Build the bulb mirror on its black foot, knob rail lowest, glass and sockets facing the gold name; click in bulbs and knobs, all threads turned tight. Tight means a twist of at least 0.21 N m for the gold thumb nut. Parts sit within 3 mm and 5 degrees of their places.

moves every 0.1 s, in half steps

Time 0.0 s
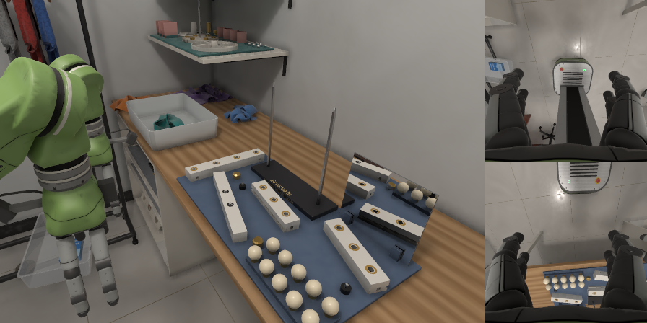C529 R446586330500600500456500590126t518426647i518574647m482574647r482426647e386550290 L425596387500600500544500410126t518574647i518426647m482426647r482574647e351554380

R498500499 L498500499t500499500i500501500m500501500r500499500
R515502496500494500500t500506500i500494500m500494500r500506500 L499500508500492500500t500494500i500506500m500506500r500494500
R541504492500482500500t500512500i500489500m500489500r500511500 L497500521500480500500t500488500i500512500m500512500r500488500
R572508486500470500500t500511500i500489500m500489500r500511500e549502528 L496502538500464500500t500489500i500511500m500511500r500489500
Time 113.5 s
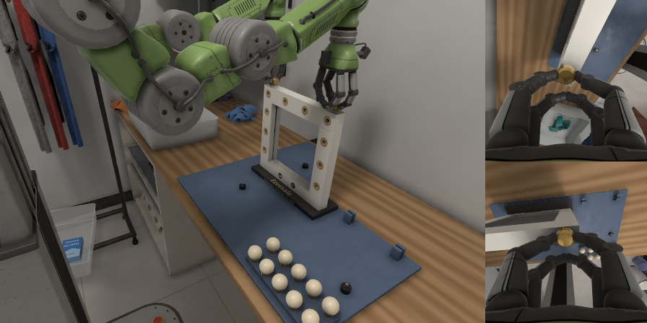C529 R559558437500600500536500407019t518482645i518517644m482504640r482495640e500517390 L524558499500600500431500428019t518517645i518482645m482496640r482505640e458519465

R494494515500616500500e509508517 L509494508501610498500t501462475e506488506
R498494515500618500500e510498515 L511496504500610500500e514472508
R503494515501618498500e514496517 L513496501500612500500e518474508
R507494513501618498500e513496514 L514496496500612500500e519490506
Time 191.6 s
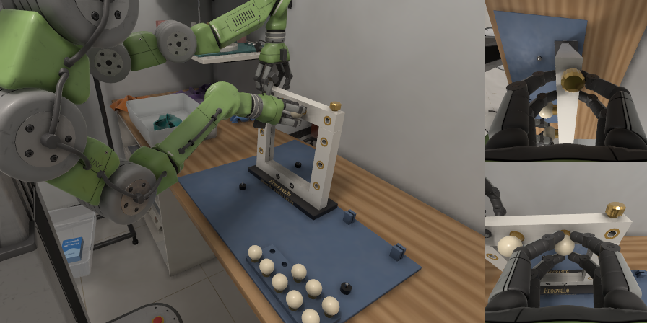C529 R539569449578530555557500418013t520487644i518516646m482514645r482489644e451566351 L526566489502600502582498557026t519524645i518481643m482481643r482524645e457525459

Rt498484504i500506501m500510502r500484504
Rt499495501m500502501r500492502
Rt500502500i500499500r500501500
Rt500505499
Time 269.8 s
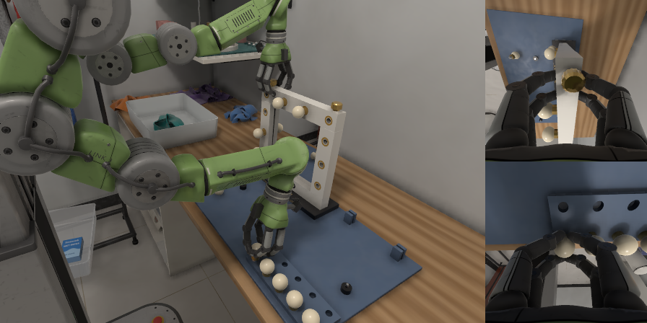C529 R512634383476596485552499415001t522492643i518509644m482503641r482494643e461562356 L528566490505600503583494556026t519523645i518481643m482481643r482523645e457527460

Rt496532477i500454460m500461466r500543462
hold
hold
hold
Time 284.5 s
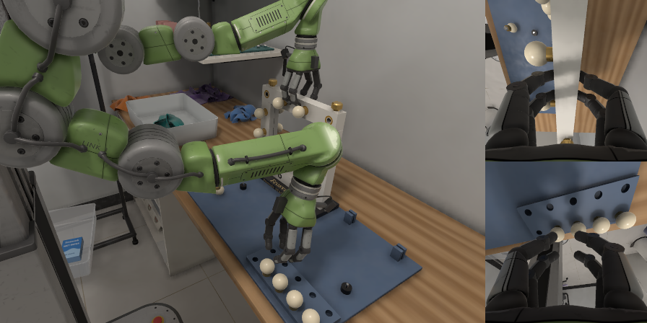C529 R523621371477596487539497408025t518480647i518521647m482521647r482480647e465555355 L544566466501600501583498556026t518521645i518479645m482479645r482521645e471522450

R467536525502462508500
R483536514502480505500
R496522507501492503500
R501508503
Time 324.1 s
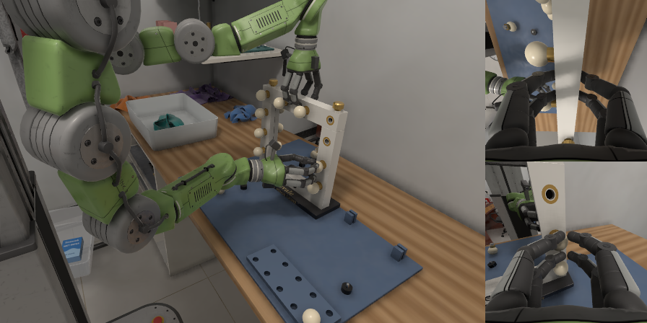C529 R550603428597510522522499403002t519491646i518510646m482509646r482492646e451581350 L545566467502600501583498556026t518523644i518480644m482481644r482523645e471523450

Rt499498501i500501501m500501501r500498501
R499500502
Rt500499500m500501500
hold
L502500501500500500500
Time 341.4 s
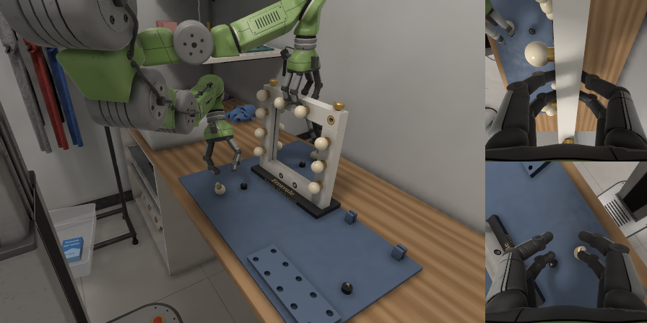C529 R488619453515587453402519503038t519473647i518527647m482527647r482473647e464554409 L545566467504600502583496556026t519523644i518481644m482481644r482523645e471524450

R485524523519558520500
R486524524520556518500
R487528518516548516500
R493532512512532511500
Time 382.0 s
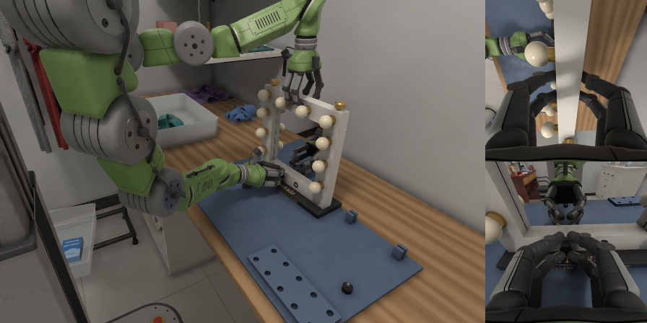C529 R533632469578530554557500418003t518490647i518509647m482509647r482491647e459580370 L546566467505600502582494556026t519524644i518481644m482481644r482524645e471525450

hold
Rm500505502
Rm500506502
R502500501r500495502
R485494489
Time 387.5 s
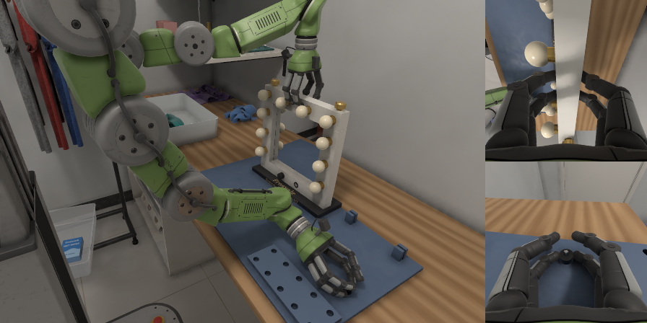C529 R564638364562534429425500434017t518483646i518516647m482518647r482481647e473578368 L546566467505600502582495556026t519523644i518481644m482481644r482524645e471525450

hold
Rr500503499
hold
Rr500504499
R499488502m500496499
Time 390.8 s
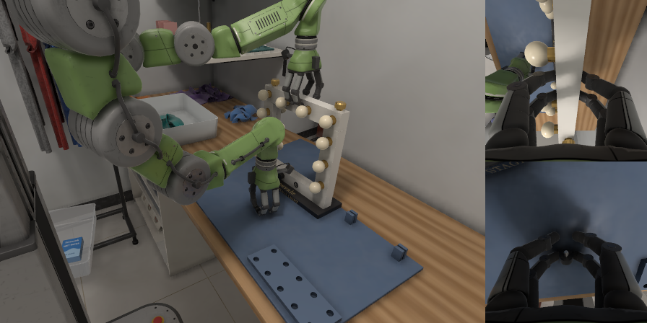C529 R519641435500600500538500408020t518482647i518518647m482518646r482482646e471575375 L546566467505600502582494556026t519524644i518481644m482481644r482524645e471525450

Ri500508500m500503499r500497499
Rm500504499r500496499
Rm500505500r500496500
Rm500505501r500496501
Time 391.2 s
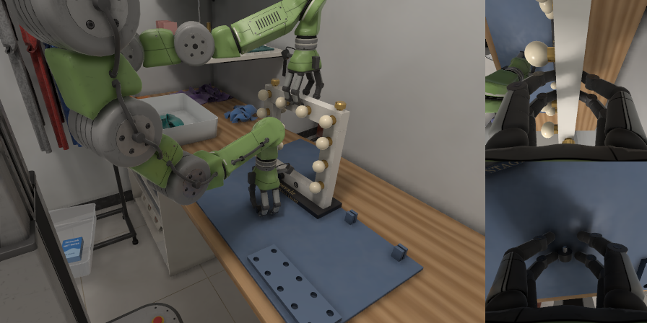C529 R519641434501600500538500408033t518476647i518525647m482522645r482478646e471575375 L546566467505600502582494556026t519524644i518481644m482481644r482524645e471525450

Rr500497501
hold
R500500500501500498500
R498498499505500487500
R496496500511500472500
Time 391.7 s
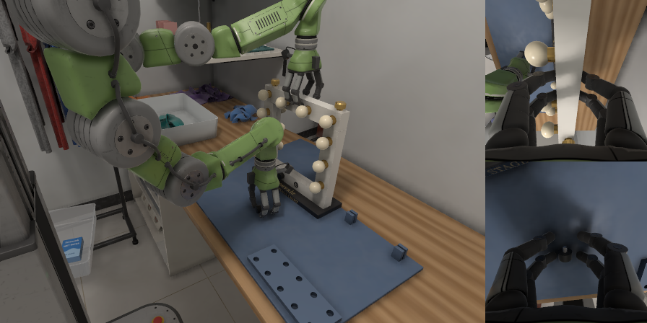C529 R519641435505600502538500408033t518476647i518525647m482525646r482476646e469576373 L546566467505600502582495556026t519523644i518481644m482481644r482524645e471525450

R491494495517500457500
R490494494523500447500
R487496495524500440500
R489496496525502439500
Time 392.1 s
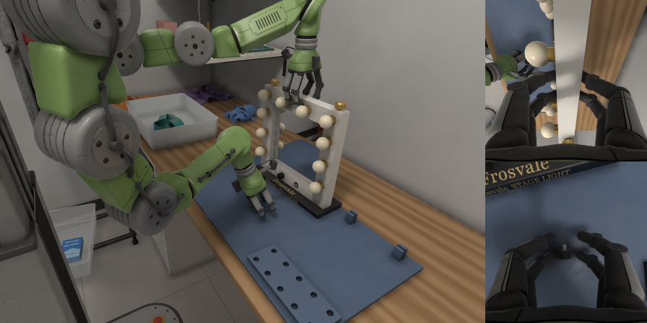C529 R518639434540590516538499407033t518476647i518525647m482525646r482476646e455581357 L546566467505600502582494556026t519524644i518481644m482481644r482524645e471525450

R487498495526500437500
R487500495526500437500
R487504495525500439500
R489504496523498442500
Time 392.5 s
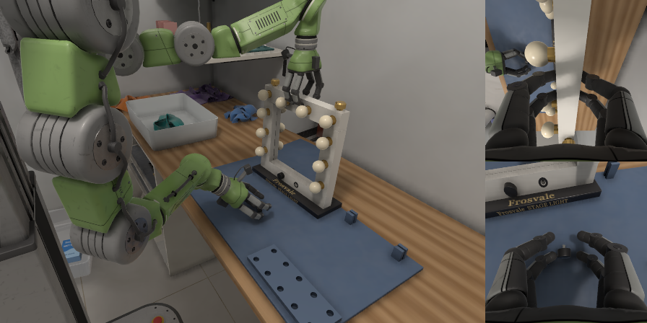C529 R516638433575559529537499407033t518476647i518525647m482525646r482476646e449582343 L546566467505600502582494556026t519524644i518481644m482481644r482524645e471525450

R489504499520498452500
R491504500515498465500
R497502501508498482500
R499502502
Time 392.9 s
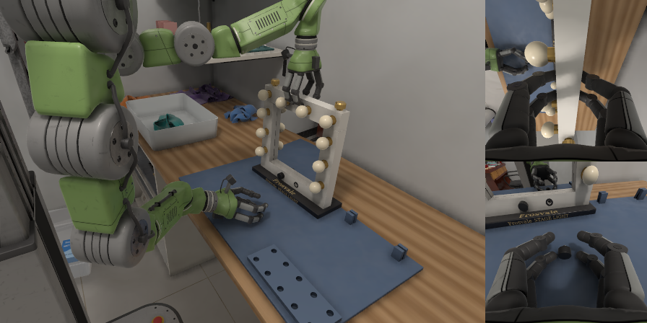C529 R515637433587534536538500408033t518476647i518525647m482525646r482476646e450583342 L546566467505600502582494556026t519524644i518481644m482481644r482524645e471525450

hold
hold
hold
R501502503500498500500
R501502503500494500500t500503500i500497500m500498500r500502500
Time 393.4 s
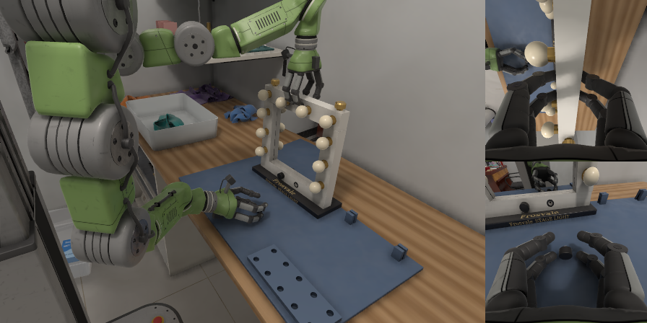C529 R515638433587533536539500408033t518476647i518525647m482525646r482476646e450583342 L546566467505600502582494556026t519524644i518481644m482481644r482524645e471525450

Rt500505500i500495500m500496500r500505500
Ri500495500
R501500503t500505500i500495500m500496500r500505500
Ri500496500m500496500r500504500
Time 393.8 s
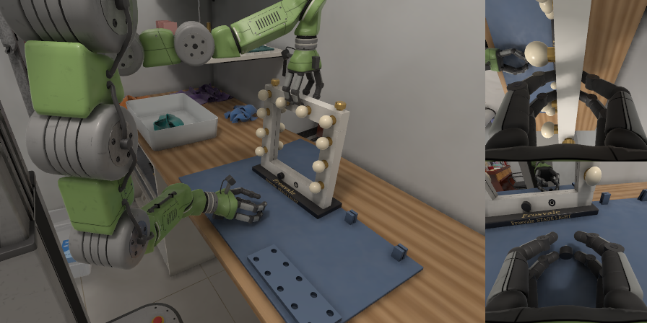C529 R515638433586534538541500409023t518481647i518520647m482521646r482480646e450583341 L546566467505600502582494556026t519524644i518481644m482481644r482524645e471525450

Rt500501500i500498500m500499500r500501500
Rt500509497i500487495m500487496r500513495
Rt500517493i500475489m500475490r500525489
Rt500519491i500473486m500471486r500529486
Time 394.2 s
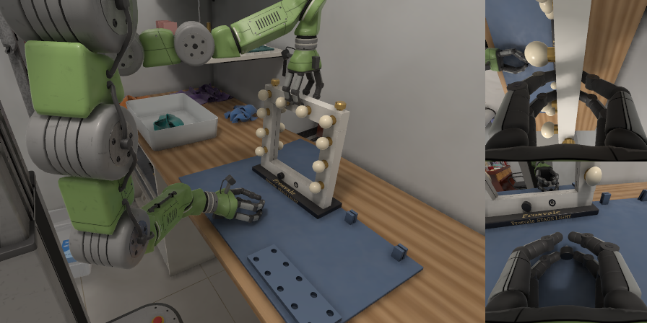C529 R515638433586533538540500409000t518492643i518506642m482518646r482484646e450583341 L546566467505600502582494556026t519524644i518481644m482481644r482524645e471525450

Rt500491503i500511504m500499501r500499501
hold
Ri500512505r500499501
hold
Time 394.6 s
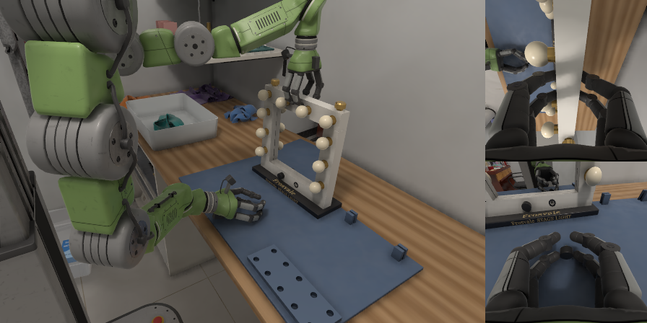C529 R515638433586533538540500409015t518484646i518515646m482519647r482482647e450583341 L546566467505600502582494556026t519524644i518481644m482481644r482524645e471525450

R502498501i500502501
R506480506m500497499r500502500
R517462514500496500500
R550470537500490500500r500503499
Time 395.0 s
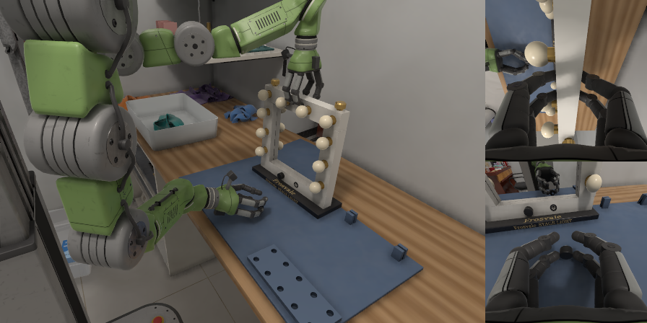C529 R516634434586534539542500409018t518483646i518517647m482518647r482481648e449583341 L546566467505600502582494556026t519524644i518481644m482481644r482524645e471525450

R580486561500482500500m500497499
R594494574501478498500r500504499 L496530500
R592496573501480498500
R576498557500486500500m500496499r500504499
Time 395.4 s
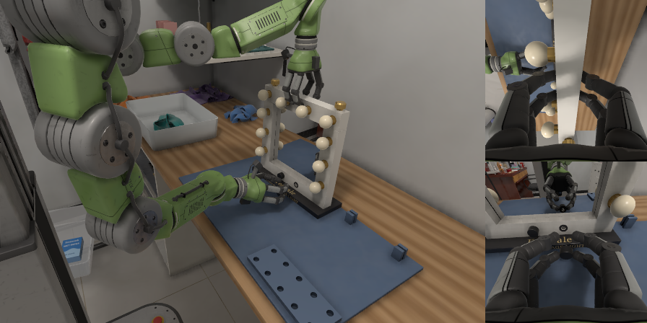C529 R535631449580532551553500416018t518483646i518517647m482518647r482482647e452583353 L546566467505600502582494556026t519524644i518481644m482481644r482524645e471525450

R555498538
R529500521500496500500
Rr500505498
hold
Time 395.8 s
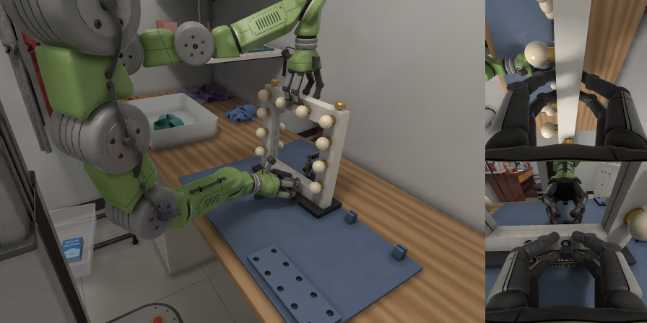C529 R542631454578532553557500418018t518483646i518517647m482518647r482482647e456583359 L546566467505600502582494556026t519524644i518481644m482481644r482524645e471525450

hold
hold
Rm500495498
R503502502501500498500r500505498
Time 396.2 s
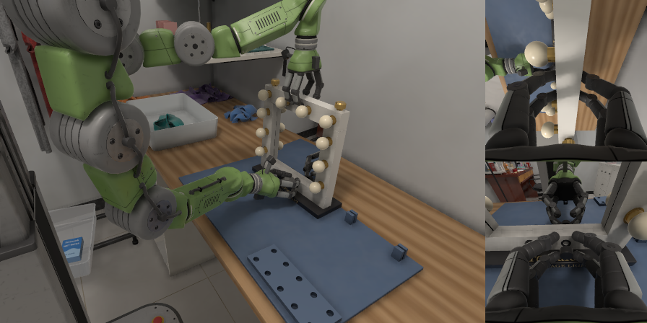C529 R542631454578532554557500418018t518483646i518517647m482518647r482482647e456583359 L546566467505600502582494556026t519524644i518481644m482481644r482524645e471525450

R508504507503500495500
R509504509
R510502510501500498500m500494498
R509500508
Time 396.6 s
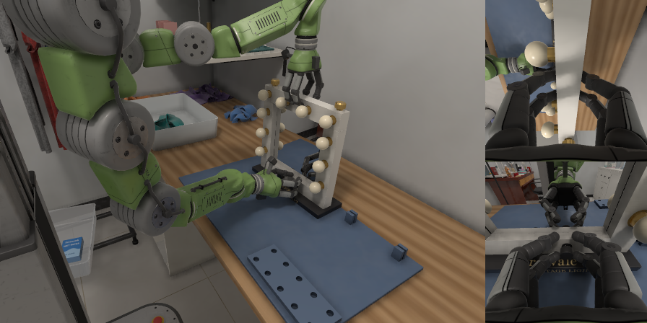C529 R544631456579529554557500418018t518483646i518517647m482518647r482482646e458582361 L546566467505600502582494556026t519524644i518481644m482481644r482524645e471525450

R505500503r500506499
hold
hold
hold
hold
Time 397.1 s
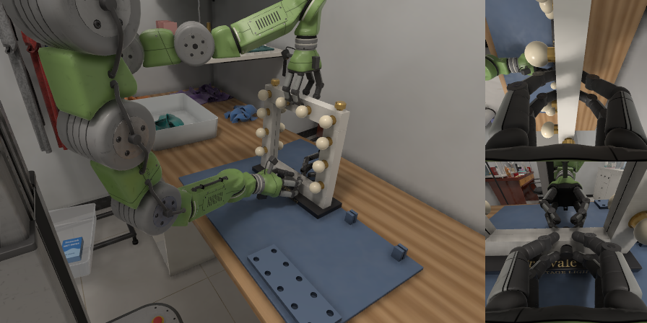C529 R544631456579529554557500418018t518483646i518517647m482518647r482482647e458582362 L546566467505600502582494556026t519524644i518481644m482481644r482524645e471525450

R507502504m500493499
R510502506r500507498
R508500507
Rt500497500i500503500m500496498r500503498
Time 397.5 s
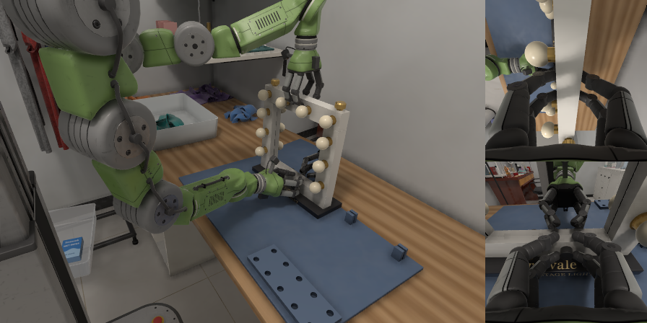C529 R545631457579530554557500418018t518483646i518517647m482518647r482483647e459582363 L546566467505600502582494556026t519524644i518481644m482481644r482524645e471525450

Rt500493500i500507500m500501498r500498498
Rm500502498r500497498
Rm500503499r500497499
R500502500m500503500r500496500
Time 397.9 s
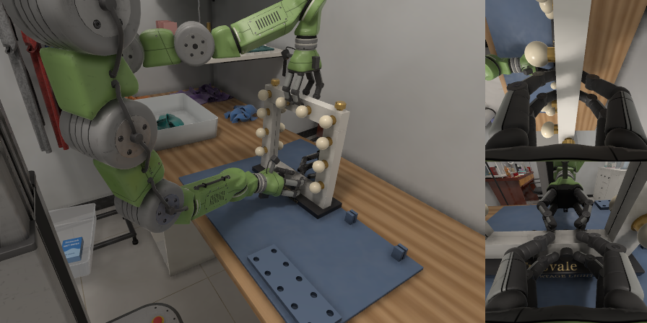C529 R546631457579529554557500418031t518476646i518523647m482520645r482479645e459582363 L546566467505600502582494556026t519524644i518481644m482481644r482524645e471525450

R492502493m500504501r500496501
R485502489r500497502
R482502487m500502501
R485500489
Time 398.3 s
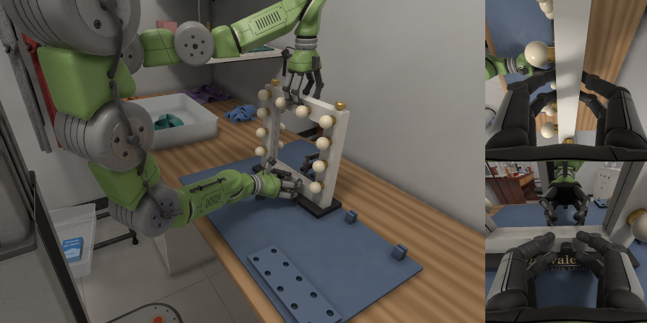C529 R542631455579530554557500418032t518476646i518524647m482524646r482476647e457583361 L546566467505600502582494556026t519524644i518481644m482481644r482524645e471525450

R492502493
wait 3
R500500500
hold
hold
Rt500502500i500497500m500498500r500503500
Rt500504500i500495500m500495500r500506500
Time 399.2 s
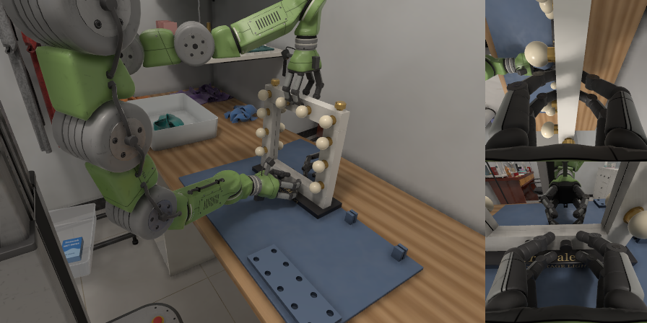C529 R542631454579529554557500418031t518476646i518523647m482523646r482476647e456583359 L546566467505600502582494556026t519524644i518481644m482481644r482524645e471525450

Rt500504500i500495500
Rt500504500i500495500m500495500r500506500
Rt500504500i500495500m500495500r500506500
Rt500504500i500495500m500495500r500506500
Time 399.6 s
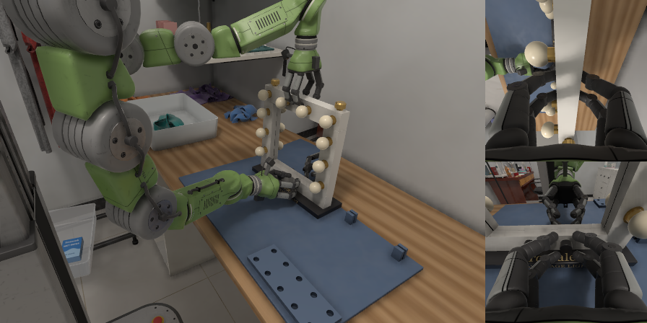C529 R542631454579529554557500418019t518482646i518517647m482517646r482484647e456583359 L546566467505600502582494556026t519524644i518481644m482481644r482524645e471525450

Rt500504500i500495500m500495500r500506500
Rt500504500i500495500m500495500
Rt500504500i500496500m500495500
Rt500504500m500497500
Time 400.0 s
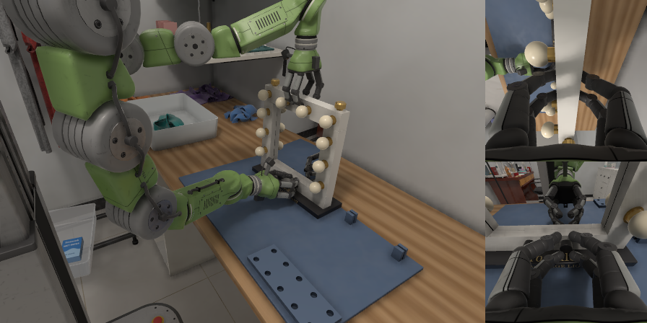C529 R542631454579529554557500418008t518487646i518511647m482512647r482489647e456583359 L546566467505600502582494556026t519524644i518481644m482481644r482524645e471525450

Rt500509496i500486493m500487494r500515493
Rt500501500i500499500m500499500r500501500
Rt500506498i500490496m500490496r500510496
R503500504t500508496i500487494m500486493r500513493
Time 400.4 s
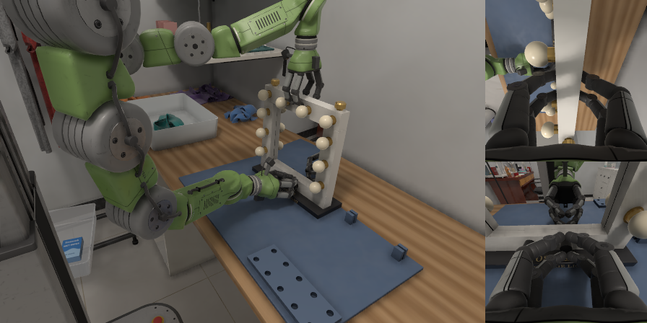C529 R542631454579529554557500418000t518492645i518505645m482507645r482494645e456583359 L546566467505600502582494556026t519524644i518481644m482481644r482524645e471525450

R506500506t500498501i500505501m500503501r500496501
Ri500506502
hold
Rm500502501
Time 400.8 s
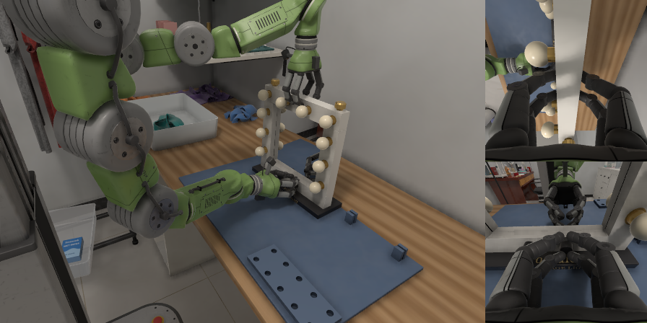C529 R542631455579529554557500418003t518490646i518509646m482509646r482491646e457583360 L546566467505600502582494556026t519524644i518481644m482481644r482524645e471525450

hold
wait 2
R509502508
R518500513
R524498518r500499501
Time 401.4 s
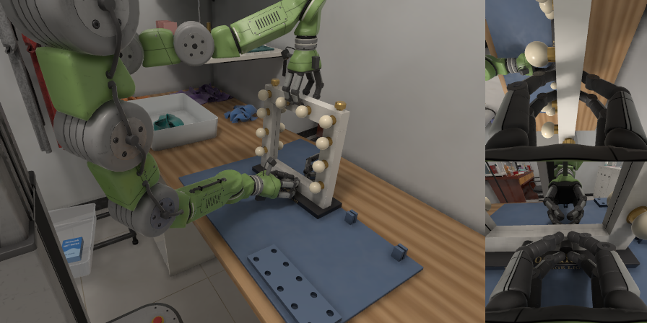C529 R543632455579530554557499418004t518490646i518510646m482508645r482491645e457582361 L546566467505600503583494556026t519524644i518481644m482481644r482524645e471525450

R529496521m500502502
R528494520
Rm500503503r500498503
R520496513m500503504r500498504
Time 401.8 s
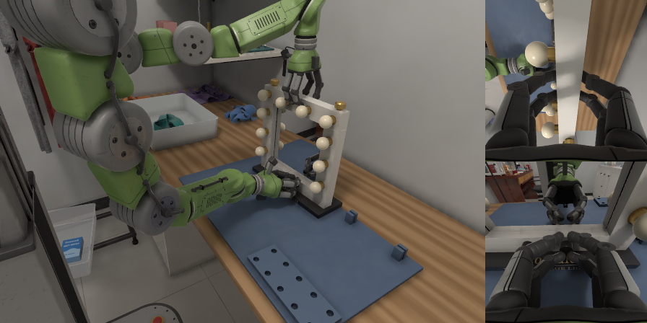C529 R544632455578531554557499418004t518490646i518510646m482509645r482491645e458582362 L546566467506600503582494556026t519524644i518481644m482482644r482524645e471525450

R511496509m500504504
R506496506m500504504r500497504
R503496502
R503496502m500505503r500495503
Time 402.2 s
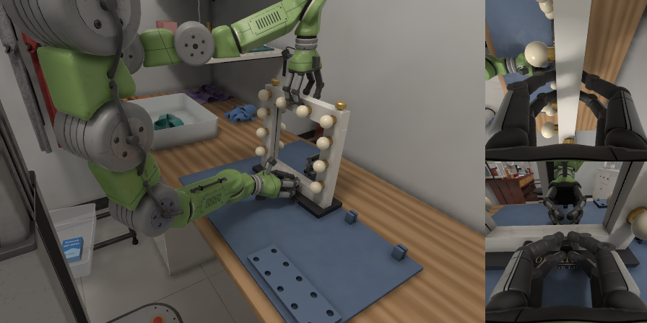C529 R543632455579530554557500418004t518490646i518510646m482508647r482492647e457582361 L546566467505600502582494556026t519524644i518481644m482481644r482524645e471525450

hold
Rr500494502
Rm500506502
hold
Rr500493502 L494524499
Rm500507502 L494516499
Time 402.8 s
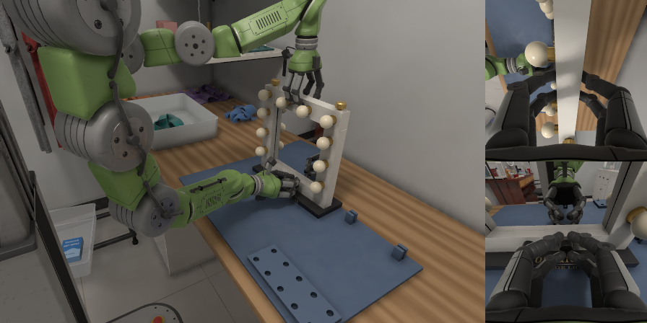C529 R543632455579530554557500418004t518490646i518510646m482508647r482492647e457583361 L546566467505600502582495556026t519524644i518481644m482481644r482524645e471525450

L494510499
Rr500493502 L492506498t500468485i500540477m500539477r500456476
L493504496t500489497i500516495m500515495r500483495
Rm500508502r500492502 Lt500501500i500500501m500500501r500499500
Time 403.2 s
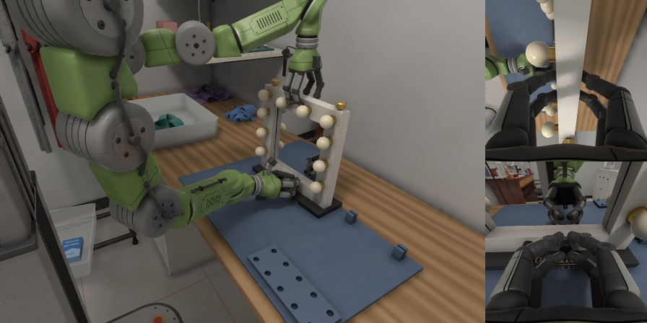C529 R543632455579530554557500418004t518490646i518510646m482509647r482491646e457583360 L546566467504600502582495556028t519525645i518481644m482481644r482526646e471524450

Li500499500m500499500r500501500
Lt500500499i500498500m500498500
Lt500500499i500498500m500498500r500499500
L496504500t500504500i500492500m500492500r500503500
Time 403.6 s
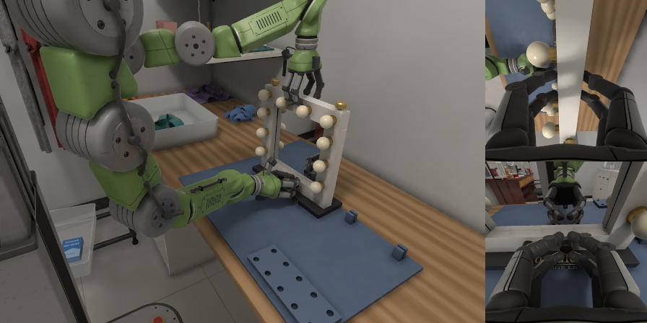C529 R543632455579530554557500418004t518490646i518510646m482511646r482489646e457583360 L546566467504600502583495556034t519529645i518479645m482479645r482529646e470525450

Lt500507501i500489501m500489501r500506500
Lt500508502i500490502m500490502r500506501
Rr500495502 Lt500503501i500493501m500493501r500504500
Lt500499501i500496501m500496501r500501500
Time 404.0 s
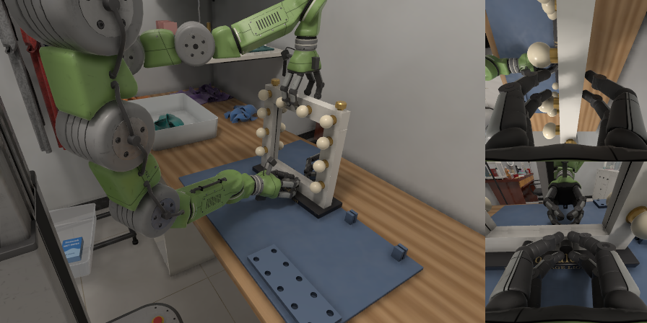C529 R543632455579530554557500418004t518490646i518510646m482511647r482489646e457583360 L546567467504600502583496556052t519536646i518468646m482468646r482534646e470525450

Rm500505502
hold
Rr500496502
hold
Rm500504502
hold
Rr500496502
Rr500497502 L499500502
hold
Rm500503502
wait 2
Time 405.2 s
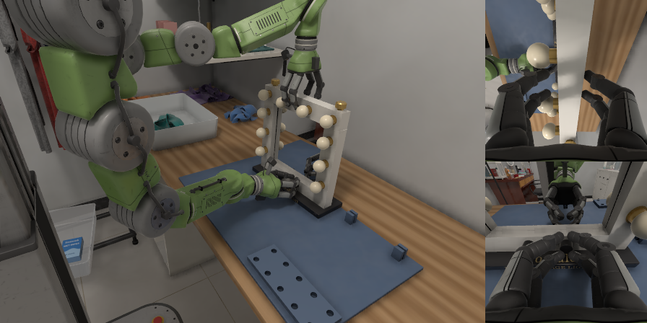C529 R543632455579530554557500418004t518490646i518510646m482511647r482489647e457583360 L546567467504600502583496556051t519534647i518466647m482466647r482534646e470525450

R485490489 L498474499
R469482473503502499500t500497500i500504500m500506501r500494501 L491450500502500497500
R473480455503510506500t500491500i500509500m500508499r500492499 L467450498509500489500
R488476443506518515500t500487500i500514500m500511498r500489498 L438466495514500478500
